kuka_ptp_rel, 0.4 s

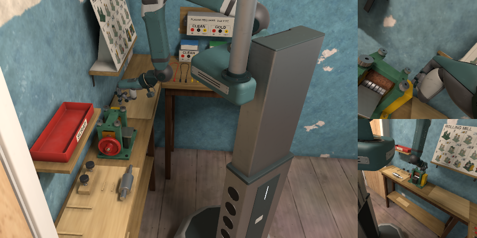R joints -43 62 126 -67 0, 404 340 187, 27 25 -93, 68 63 37, 0, tips 21 44 80, 18 47 124, 6 43 75. Torso joints 936. Base. Camera -622 808 890, 65 -49 -58, -59 -81 2

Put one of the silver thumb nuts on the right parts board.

PTP_REL {A1 -1.13, A2 -7.33, A3 -0.12, A4 18.61, A5 -0.12}
